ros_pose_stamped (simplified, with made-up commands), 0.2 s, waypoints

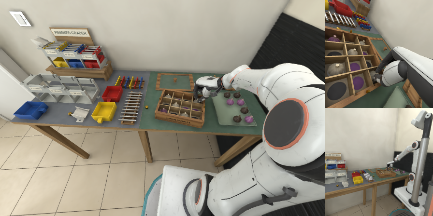R 574 29 69, 6 5 -100, 76 64 8, 0, tips 22 52 176, 24 79 178, 9 65 89, -14 61 79, -31 59 72. Base. Camera 17 168 614, 63 10 -77, 16 -99 0
pose: {position: {x: 0.5739, y: 0.0287, z: 0.0689}, orientation: {x: 0.423, y: 0.905, z: 0.037, w: 0.018}}
gripper: {position: 0.0000}
thumb: {thumb_x: 0.0219, thumb_y: 0.0522, thumb_z: 0.1762}
index: {index_x: 0.0235, index_y: 0.0786, index_z: 0.1778}
middle: {middle_x: 0.0092, middle_y: 0.0645, middle_z: 0.0893}
ring: {ring_x: -0.0141, ring_y: 0.0610, ring_z: 0.0789}
little: {little_x: -0.0314, little_y: 0.0592, little_z: 0.0719}
base: {forward: 0.0000, left: 0.0000, turn_left: 0.000}

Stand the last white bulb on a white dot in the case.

pose: {position: {x: 0.5737, y: 0.0288, z: 0.0632}, orientation: {x: 0.423, y: 0.905, z: 0.038, w: 0.019}}
thumb: {thumb_x: 0.0219, thumb_y: 0.0552, thumb_z: 0.1752}
index: {index_x: 0.0235, index_y: 0.0756, index_z: 0.1768}
middle: {middle_x: 0.0092, middle_y: 0.0644, middle_z: 0.0891}
ring: {ring_x: -0.0143, ring_y: 0.0614, ring_z: 0.0785}
little: {little_x: -0.0309, little_y: 0.0592, little_z: 0.0719}
base: {forward: -0.0001, left: 0.0000, turn_left: 0.000}
